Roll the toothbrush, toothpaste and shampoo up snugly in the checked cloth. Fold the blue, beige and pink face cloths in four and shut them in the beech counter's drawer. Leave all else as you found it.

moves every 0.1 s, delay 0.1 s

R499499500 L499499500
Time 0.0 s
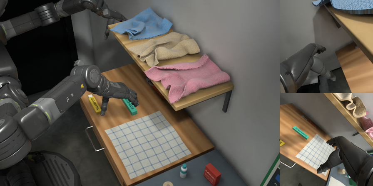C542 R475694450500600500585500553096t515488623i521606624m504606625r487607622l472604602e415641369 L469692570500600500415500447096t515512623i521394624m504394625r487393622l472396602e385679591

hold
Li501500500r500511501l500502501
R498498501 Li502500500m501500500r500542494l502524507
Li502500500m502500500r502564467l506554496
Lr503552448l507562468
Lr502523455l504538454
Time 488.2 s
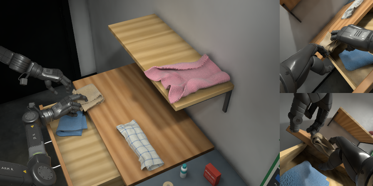C542 R426749504565564541554423534076t515502625i524592625m506592625r490540566l478539560e406734400 L404739521524597503404524489040t515481624i524426626m506426625r490460566l479461560e301693558

L494497502501500497500
L494495504501500496500
L494495504501500496500
L495496504500500496500
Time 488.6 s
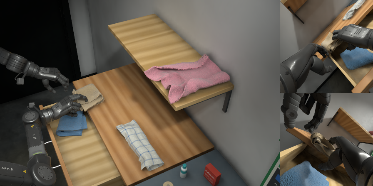C542 R426749504565564541554423534075t515502625i524592625m506592625r490540566l478539560e406734400 L401738523529596504405529489040t515481624i524426626m506426625r490460566l479461560e297692558

L496496503500500496500
L497496502501500497500
L497497501501500498500
hold
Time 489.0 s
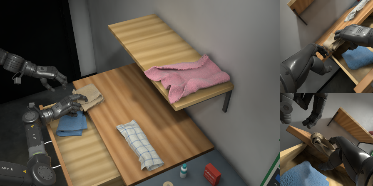C542 R426749504565564541554423534075t515502625i524592625m506592625r490540566l478539560e406734400 L400737524533594504406533489040t515481624i524426626m506426625r490460566l479461560e292691557

Rm501497500
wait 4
Ri500497501 L500499500
Rm500497500
hold
hold
hold
R501500499i500498500m499498500
R502501500499500501500
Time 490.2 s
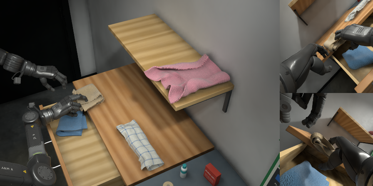C542 R426749504565564541554423534075t515502625i524591626m507592625r490540566l478539560e406734400 L400737525534594505407534489040t515481624i524426626m506426625r490460566l479461560e292691557

R503500501499501501500
R504500502499502501500
R505500502m500498500
R506500502500502501500
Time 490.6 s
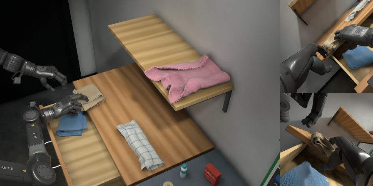C542 R427749504565565540555424534075t515502625i524591626m506591625r490540566l478539560e406734400 L400737525534594505407534489040t515481624i524426626m506426625r490460566l479461560e292691557

R506501502
R505501502499502502500i500499500
R505500501
R506501501499502501500m500499500
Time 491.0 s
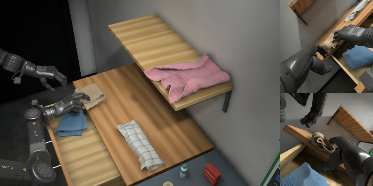C542 R429749506565565538557424533075t515502625i524591625m506591625r490540566l478539560e405734402 L400737525534594505407534489040t515481624i524426626m506426625r490460566l479461560e292691557

R506501502499502501500
R505501502
R505500502499501502500
R506500501499502502500
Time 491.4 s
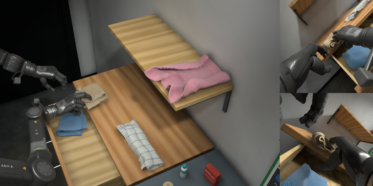C542 R430749506566566537558425532075t515502625i524592625m506592625r490540566l478539560e405733403 L400737525534594505407534489040t515481624i524426626m506426625r490460566l479461560e292691557

R506501501i499499500
R504502501499502501500m500498501
R503501501
Ri500498500
